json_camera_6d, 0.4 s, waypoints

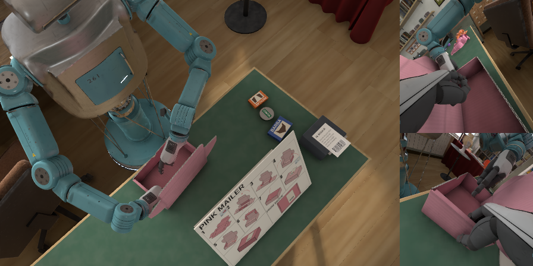R -155 247 1126, 8 37 92, 66 -71 23, 4, tips 17 35 124, 25 53 124, 4 55 123. L -99 96 1120, 8 34 94, 45 -85 27, 0, tips 32 -78 95, 29 -109 121, 5 -41 64. Base. Camera 1949, -9 -37 -92
{"right": {"position": [-0.155, 0.247, 1.126], "rotation": [-0.746, -0.592, 0.307, 0.661, -0.714, 0.230], "gripper": 0.004, "thumb": [0.017, 0.035, 0.124], "index": [0.025, 0.053, 0.124], "middle": [0.004, 0.055, 0.123]}, "left": {"position": [-0.099, 0.096, 1.120], "rotation": [-0.888, -0.402, 0.223, 0.453, -0.848, 0.274], "gripper": 0.000, "thumb": [0.032, -0.078, 0.095], "index": [0.029, -0.109, 0.121], "middle": [0.005, -0.041, 0.064]}, "base": [0.000, 0.000, 0.000]}

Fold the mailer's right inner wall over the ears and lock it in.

{"right": {"position": [-0.154, 0.247, 1.130], "rotation": [-0.747, -0.591, 0.304, 0.660, -0.715, 0.231], "gripper": 0.000, "thumb": [0.018, 0.062, 0.112], "index": [0.020, 0.038, 0.117], "middle": [0.004, 0.051, 0.121]}, "left": {"position": [-0.153, 0.122, 1.095], "rotation": [-0.845, -0.478, 0.238, 0.530, -0.694, 0.487], "gripper": 0.000, "thumb": [0.033, -0.078, 0.095], "index": [0.029, -0.110, 0.121], "middle": [0.006, -0.040, 0.064]}, "base": [0.000, 0.000, 0.000]}
